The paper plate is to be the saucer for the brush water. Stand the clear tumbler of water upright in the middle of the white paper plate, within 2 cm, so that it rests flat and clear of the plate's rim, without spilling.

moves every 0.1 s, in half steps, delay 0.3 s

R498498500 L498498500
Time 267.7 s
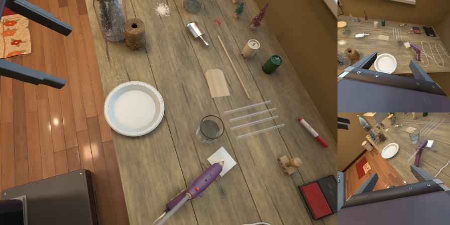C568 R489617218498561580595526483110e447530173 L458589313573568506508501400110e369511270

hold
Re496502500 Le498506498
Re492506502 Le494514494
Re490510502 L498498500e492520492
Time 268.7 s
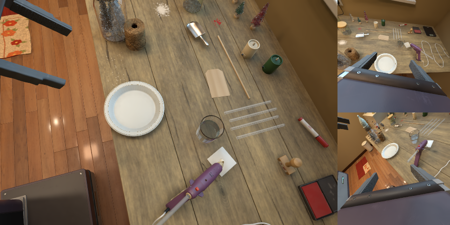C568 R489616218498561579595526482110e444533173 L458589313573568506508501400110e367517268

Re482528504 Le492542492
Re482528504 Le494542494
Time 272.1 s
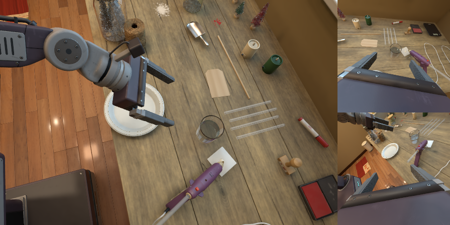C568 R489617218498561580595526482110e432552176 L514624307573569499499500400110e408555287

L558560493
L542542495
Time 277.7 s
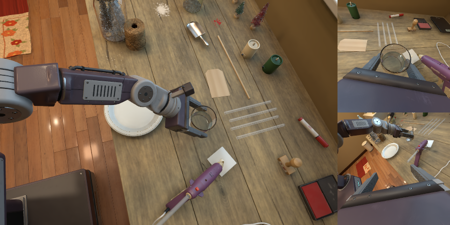C568 R489617218498561580595526483110e432552176 L540656306574568497495500400078e435585291

L401498532
L401500532
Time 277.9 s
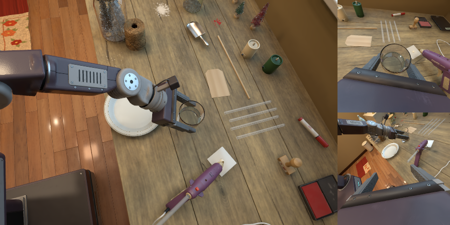C568 R489617218498561580595526483110e432552176 L530655310574567497495500400078e430577293

L403502532
L403504530
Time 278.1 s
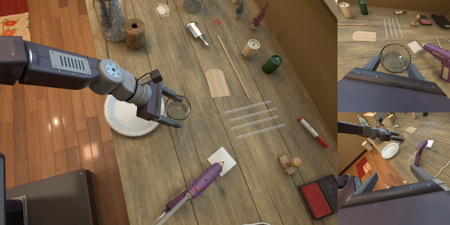C568 R489617218498561580595526483110e432552176 L522655313574568497496500400078e424571295

L407512530
L415518528
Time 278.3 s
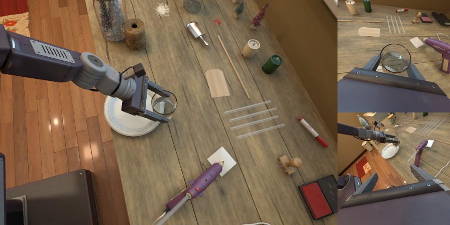C568 R489617218498561580595526483110e432552176 L509655317574568497496500400078e419566297

L436530519
L458540513500502500500
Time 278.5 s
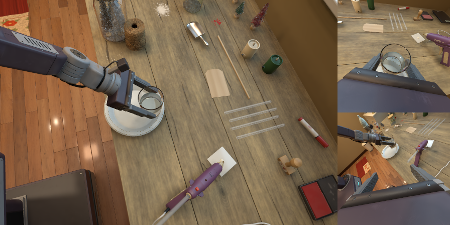C568 R489617218498561580595526483110e432552176 L499656321574568497495500400078e414563299

L478542506
L490532502
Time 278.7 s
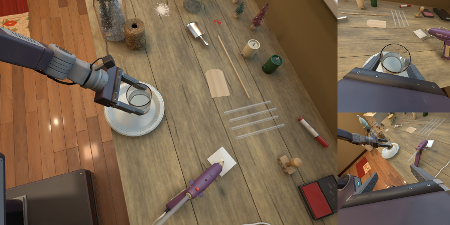C568 R489617218498561580595526483110e432552176 L491658324574568497495500400078e410562301

L496522498
L498512498
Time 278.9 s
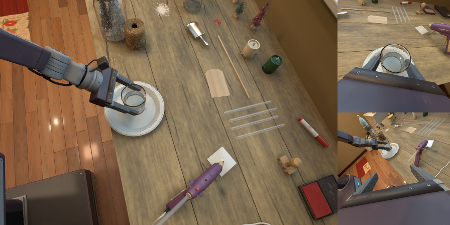C568 R489617218498561580595526483110e432552176 L487664325573568496495500400078e410563304

L498502498500500500500
L498500498
